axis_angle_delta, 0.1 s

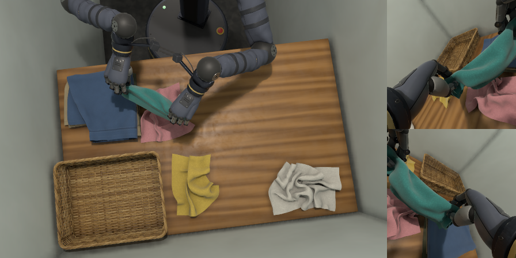R 581 40 198, 24 2 -97, 96 11 24, 3, tips 17 44 122, 23 62 126, 3 61 126, -13 53 122, -27 54 109. L 597 244 198, 23 -6 -97, -94 23 -24, 4, tips 24 -44 121, 20 -66 127, 4 -60 126, -12 -54 122, -28 -56 109. Base. Camera 709 354 1169, -9 -4 -100, -40 92 0

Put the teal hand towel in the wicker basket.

right position: 0.0 0.0 0.0; rotation: -0.17 0.17 -0.97 0.1; gripper: 0.0; thumb: 0.4 3.5 -2.2; index: -0.3 -2.8 -1.3; middle: 0.2 -1.5 -0.7; ring: 0.0 -0.1 -0.1; little: 0.0 0.0 0.0
left position: 0.0 0.1 0.0; rotation: 0.12 -0.53 0.84 0.1; gripper: 0.0; thumb: -0.2 -3.4 -2.2; index: 0.0 3.0 -1.2; middle: 0.1 1.3 -0.6; ring: 0.0 0.0 0.0; little: 0.0 0.1 0.0
base: 0.0 0.0 -6.2
